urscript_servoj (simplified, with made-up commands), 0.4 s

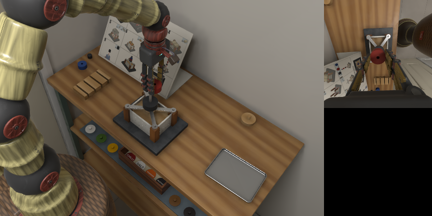R joints -6 -2 32 100 0 50 -85, 517 55 246, 0 -1 -100, -100 -3 0, 46. Torso joints 289. Base. Camera -50 -472 1081, 47 41 -78, 68 -73 3
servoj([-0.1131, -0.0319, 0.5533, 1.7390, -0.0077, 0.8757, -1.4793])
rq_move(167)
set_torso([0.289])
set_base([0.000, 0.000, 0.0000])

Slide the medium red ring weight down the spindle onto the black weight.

servoj([-0.1407, -0.0284, 0.5657, 1.7502, 0.0042, 0.8534, -1.4588])
rq_move(178)
set_base([0.000, 0.000, 0.0001])
